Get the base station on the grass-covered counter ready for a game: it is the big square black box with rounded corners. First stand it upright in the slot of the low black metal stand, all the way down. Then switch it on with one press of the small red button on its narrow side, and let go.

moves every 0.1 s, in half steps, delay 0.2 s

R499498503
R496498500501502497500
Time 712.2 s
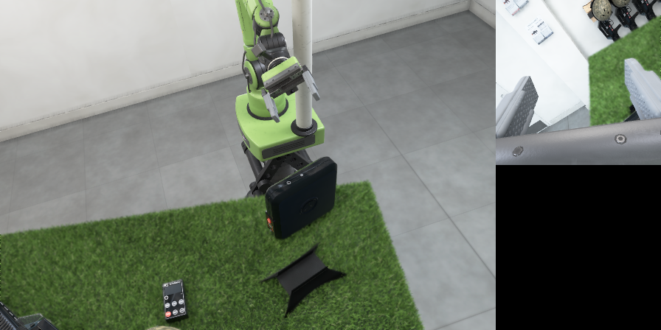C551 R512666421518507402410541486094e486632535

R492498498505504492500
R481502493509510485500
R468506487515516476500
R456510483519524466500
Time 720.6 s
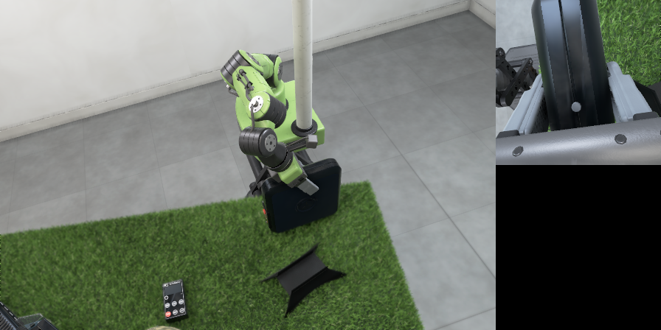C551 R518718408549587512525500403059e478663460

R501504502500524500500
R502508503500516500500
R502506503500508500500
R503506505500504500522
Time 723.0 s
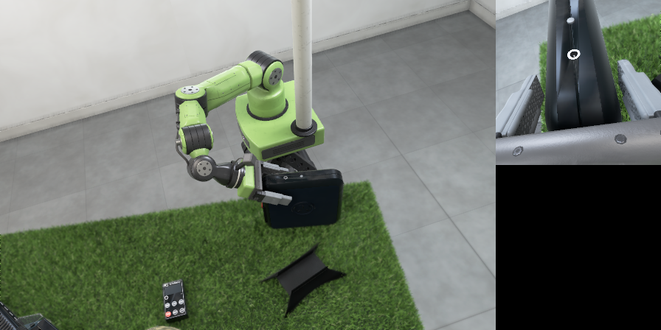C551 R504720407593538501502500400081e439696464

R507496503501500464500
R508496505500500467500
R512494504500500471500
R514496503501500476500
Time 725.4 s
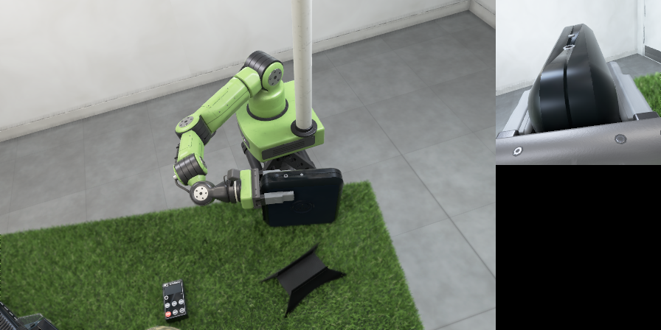C551 R507716407600501501501501400059e437718465

R499436487500524496500
R500448481498532497500
R500462478498536497500e483534525
R499476477500536496500e482532528
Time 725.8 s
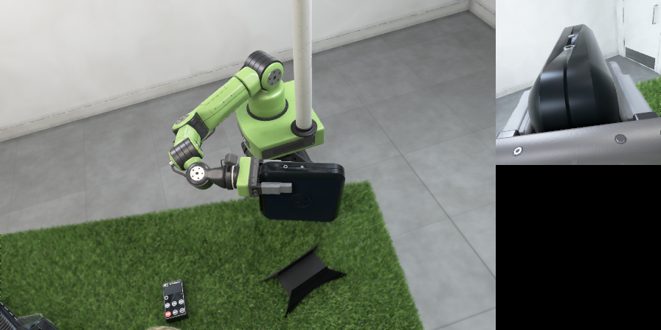C551 R507704402598502480480500402059e434720469

R499482477500536496500e484526527
R499492477499536498500e486522526
R499490477499536498500e487510520
R502494477499536498500e489508519
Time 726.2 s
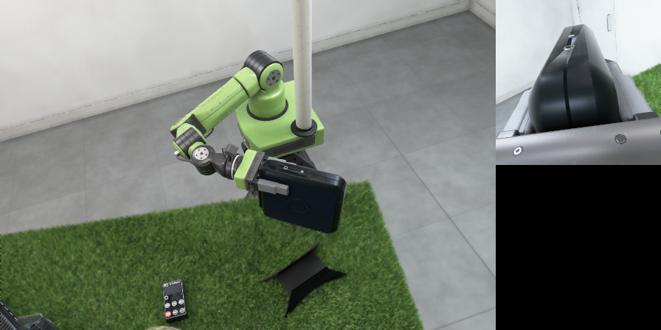C551 R506702397590501457457500410059e430725474

R504494476498536497500e491502513
R504494476498536497500e494494506
R503494475499536498500e497484499
R504494476499536498500e505486490
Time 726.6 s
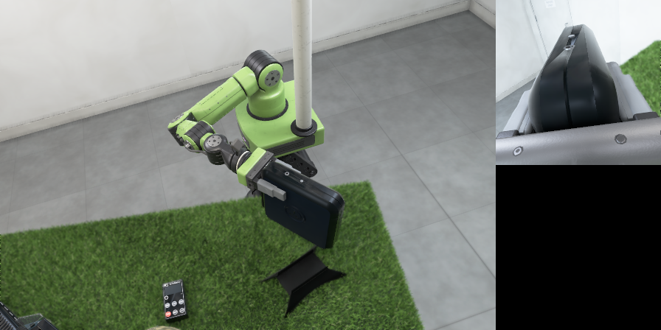C551 R507702391574501432432500426059e428725477

R505494475499536498500
R507494474499536498500
R506494472497536499500
R504492473497536499500
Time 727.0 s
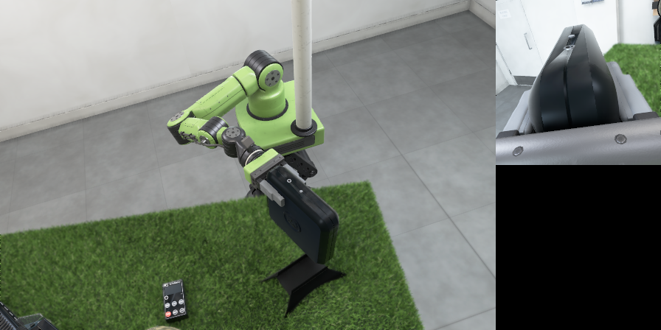C551 R507702385553501415415500447059e429722474

R504494473499536498500
R507494474499536498500e544494450
R509494473497536499500e552500448
R508494471497536499500e556494447
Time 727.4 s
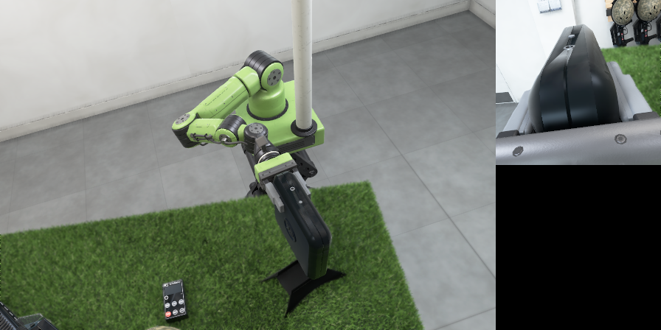C551 R508702378528501404404500472059e437718465

R508494471497536499500
R507494474497536499500
R509490477497536499500
R508492483499536498500
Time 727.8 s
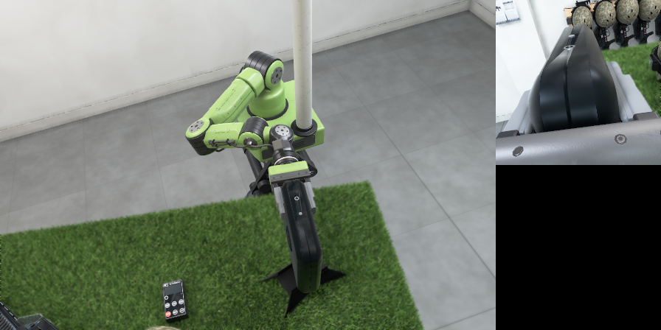C551 R508702371501500400400500499059e450717455

R510492489499536498500
R509492496498536501500
R510492501497536502500
R511492502497536502500
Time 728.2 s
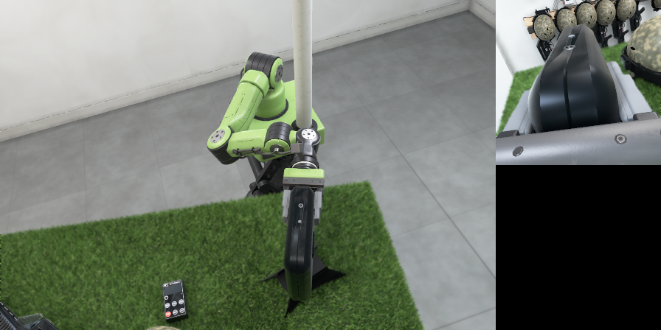C551 R509702368478501402402500522059e466718447

R509492503496536500500
R509494503496536500500
R508492502496536500500
R508492502498536501500
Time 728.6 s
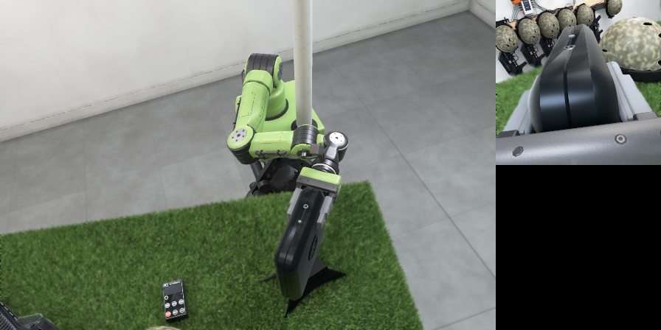C551 R511702368450500414414501550059e481714443

R506492501498536501500
R506494501497538499500
R506494501496536500500
R507492503497532502500
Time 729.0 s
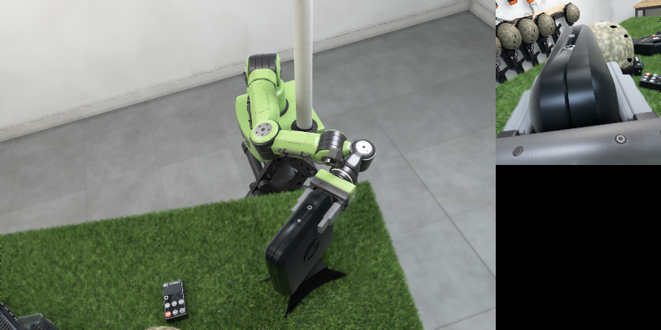C551 R512702367428501431431502572059e498709443

R504492502498528501500
R502492503498520501500
R502492503498512501500
hold
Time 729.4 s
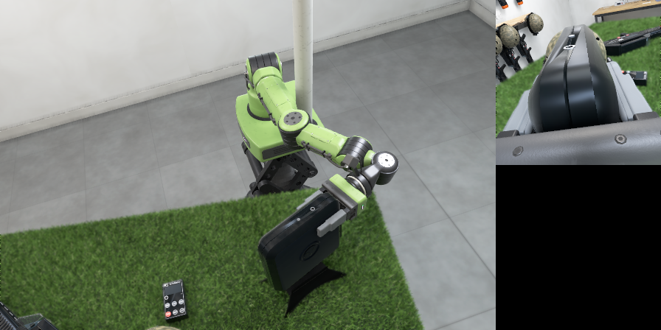C551 R513702367416501445445503584059e517704446

hold
hold
R496496505498500504500
hold
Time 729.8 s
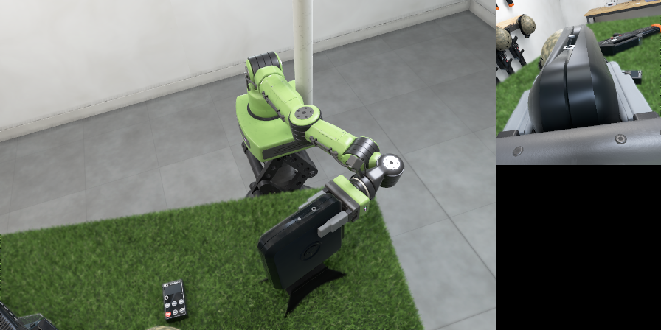C551 R513702367416502446446503584059e520704447

R496496505498500504500
R494498506497500507500
R494502506
R496506505
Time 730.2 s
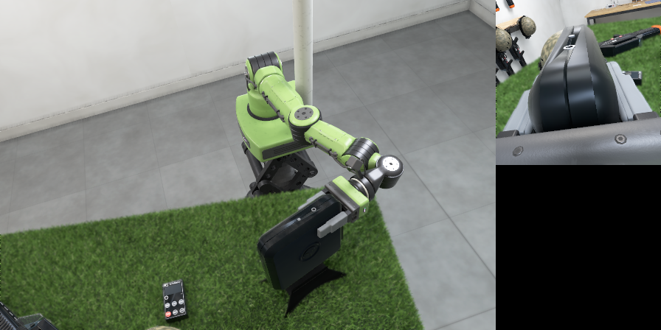C551 R513703367416499446446502584059e519704447

R496506505
R496504505
R497504507
R499506506
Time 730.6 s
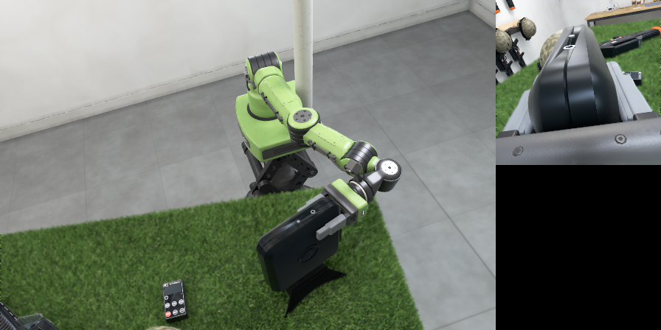C551 R512705367416499446446502584059e518706447

R499506506
R499506506498500504500
R499504506
R499504506
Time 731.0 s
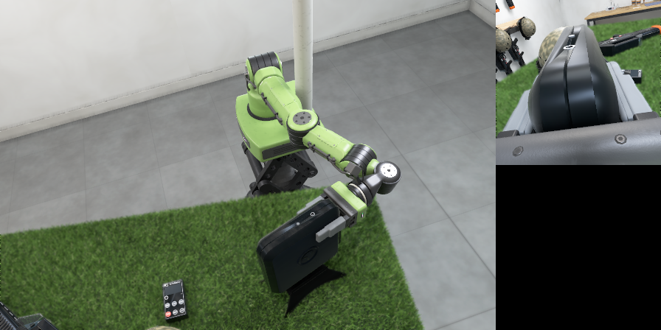C551 R512707367416499446446502584059e518708446

R499504506
R499506506
R497508507
R497508507
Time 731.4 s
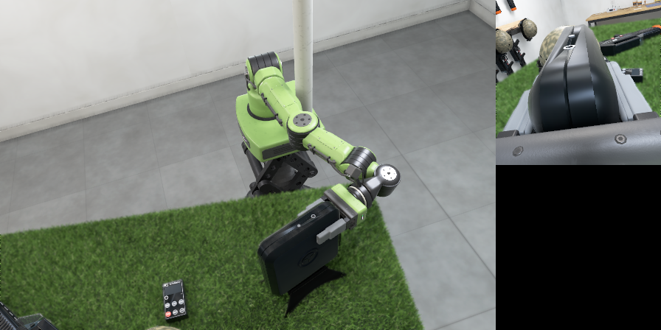C551 R513710367416498446446503584059e518709446

R497506507
R497504507
R497504507
R499504506
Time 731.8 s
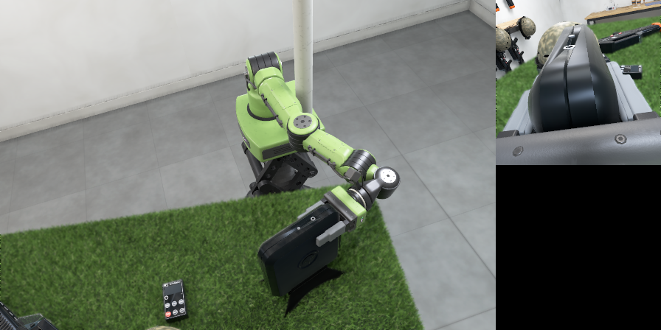C551 R513712367416498446446502584059e518710446

R498506504
R495506503
R498496504499500503500
R497496502501500502500
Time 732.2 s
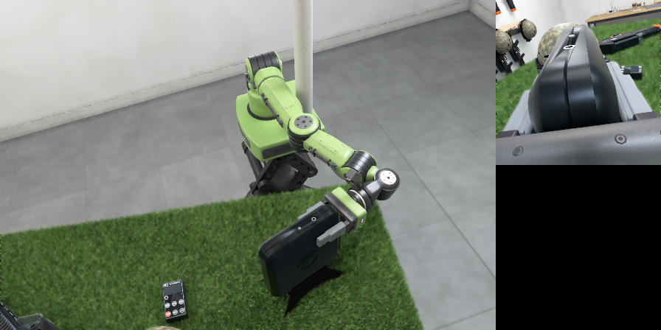C551 R513713367416496446446503584059e518711446

hold
hold
hold
hold
R496498505501500497530
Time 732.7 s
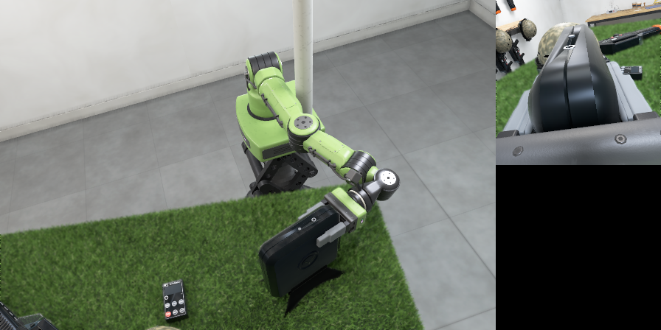C551 R513713367416496446446502584059e518711446

hold
R498500504501500497500
hold
hold
hold
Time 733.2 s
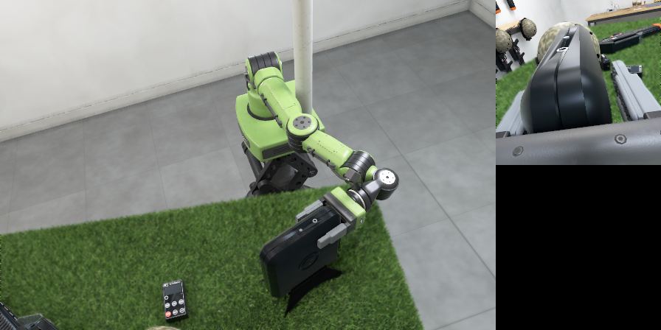C551 R512713367416497446446503584084e518711446

R498494504
R499486506
R503472508
R506450510
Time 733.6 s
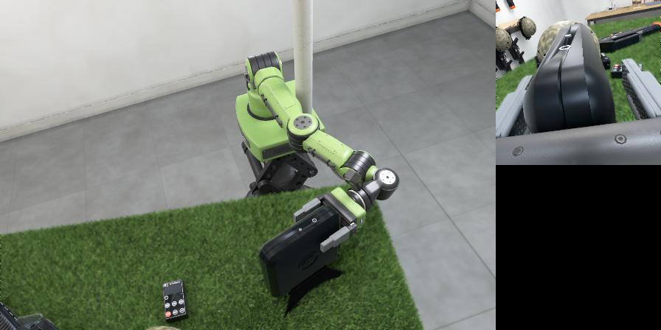C551 R513713367416498446446502584089e518711446

R511432510
R518426505500494500500
R523430499500486500460
R531446492500476500460
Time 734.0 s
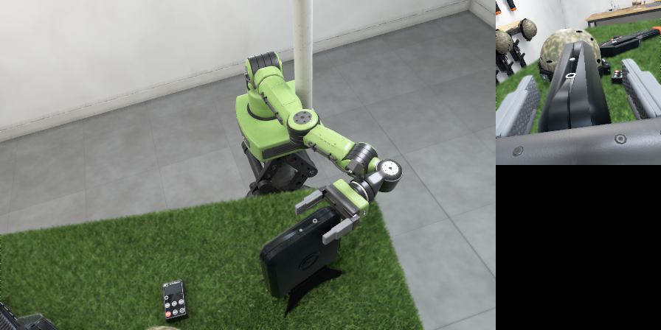C551 R515700368417498445445502583089e520704447

R538464490499468503460
R554484496498464504460
R568498506497464502460
R580510517497464502460
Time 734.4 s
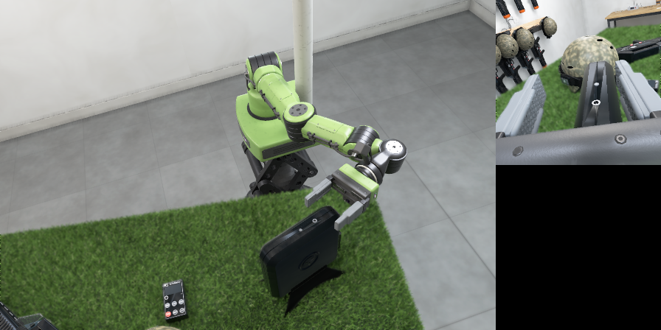C551 R522693366427497431431502573062e513701446

R583520525497464502460
R572536527498466501460
R559554526502468499470
R537576524503472498500
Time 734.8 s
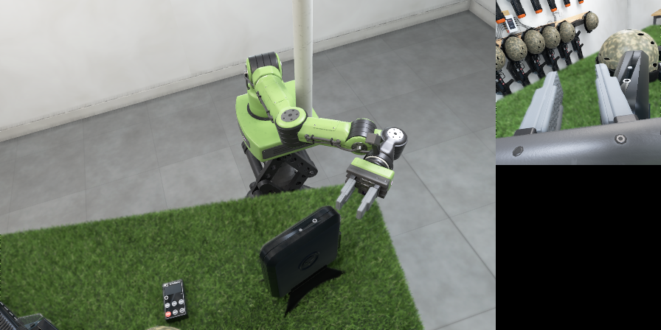C551 R540697370450495413413502550016e510705444

R514588522503476498500
R492594522504478500500e448554493
R476592522507480500500
R463582524507484500500
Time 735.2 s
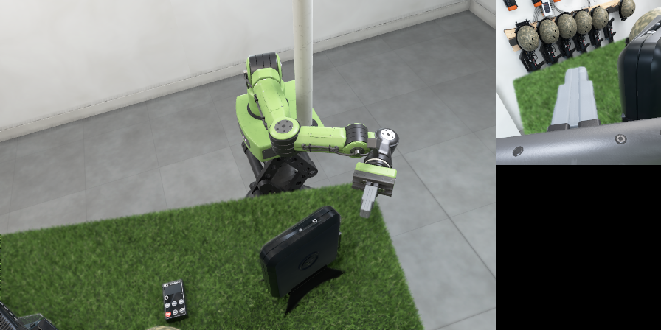C551 R545712374465497406406502535000e501714443

R459568524506488501500
R466548517504492500500
R476528511
R487512506502498499500
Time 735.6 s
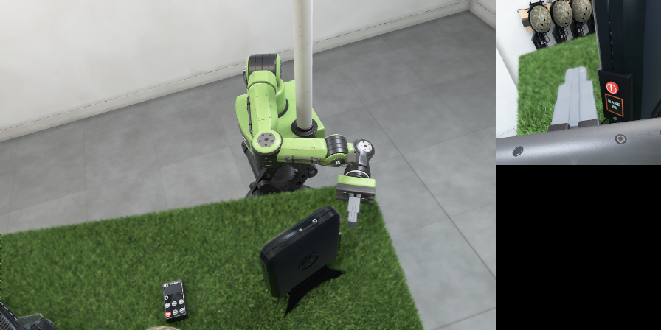C551 R538729379477501403403500523000e488721443

hold
hold
hold
hold
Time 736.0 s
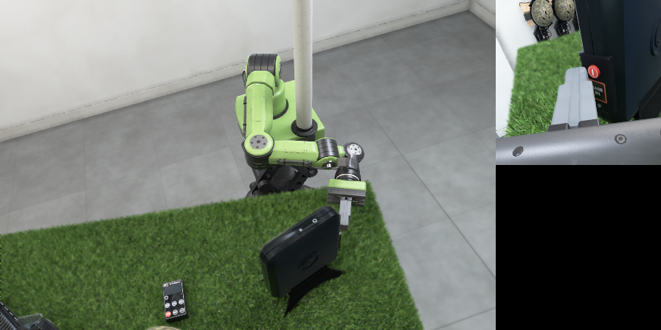C551 R536731379478502403403501522000e486722443

hold
R500494500
hold
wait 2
R493496497498500501500
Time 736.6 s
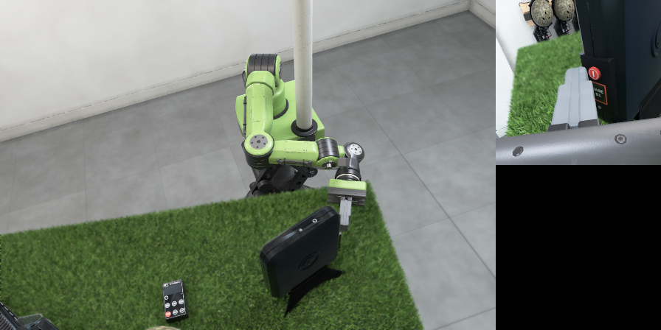C551 R536731379478502403403501522000e486722443

R489496490497500502500
R485498488
R487498491
R497496502
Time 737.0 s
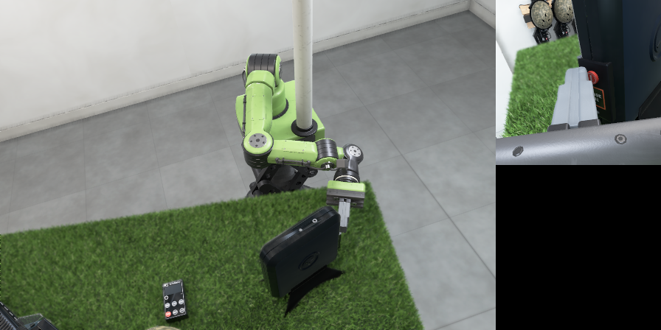C551 R534731377477500403403500523000e485720443

R505496508
R515498512
R518498513
R514498510
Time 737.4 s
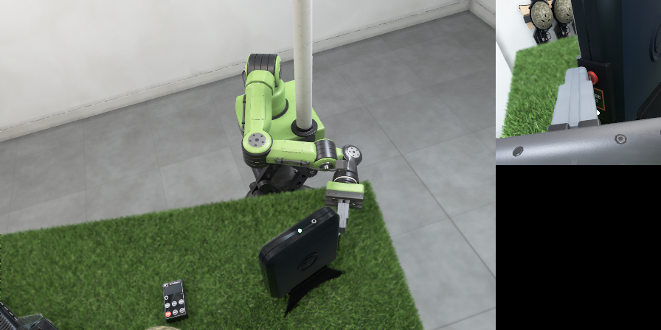C551 R535731378478500403403500522000e486720443

hold
hold
hold
R501496509498500501540
R504496517498500501540
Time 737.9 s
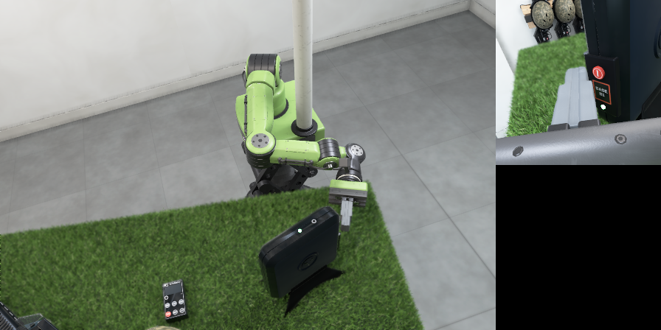C551 R537731379478500403403500522000e487721443

R507498529500500500540
R509500540500500500540
R509498544500500500540e509526503
R509496544500500500540e509522503
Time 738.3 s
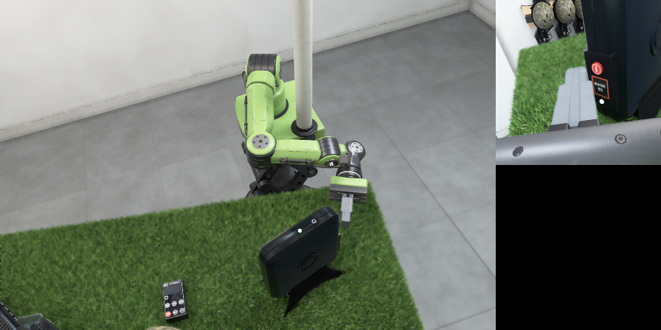C551 R538731385478500402402500522019e488722443

R509498532500500500540e508488497
R505500518500500500540e506462494
R500498507500500500535e504472495
hold
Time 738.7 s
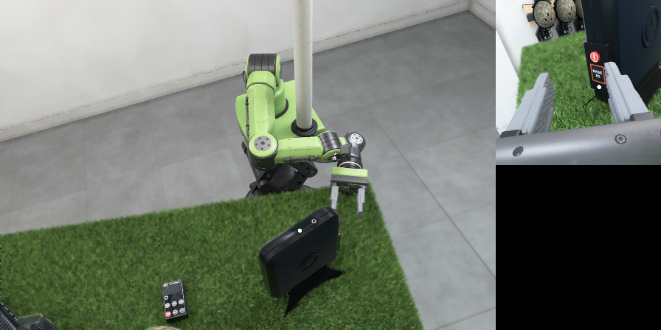C551 R540731390478500402402500522077e489721443

hold
hold
R498496501
hold
hold
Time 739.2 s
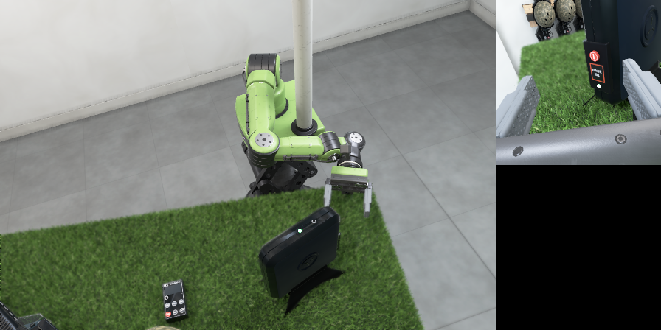C551 R539731390478500402402500522090e489720443

R499498503
hold
hold
hold
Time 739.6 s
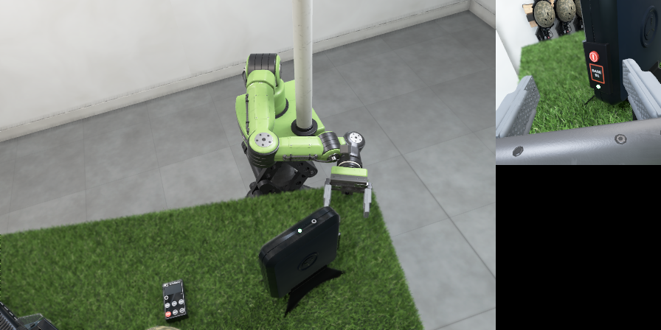C551 R539731390478500402402500522090e489720443

hold
hold
hold
hold
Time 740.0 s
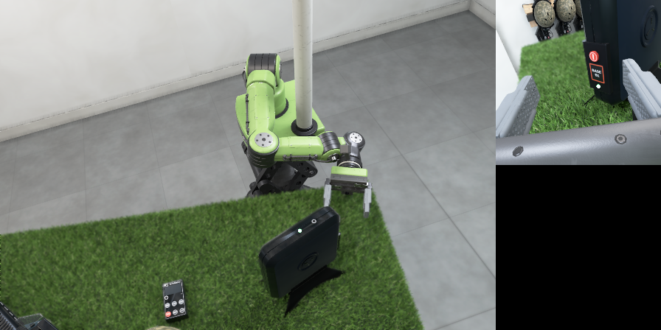C551 R539731390478500402402500522090e489720443

done
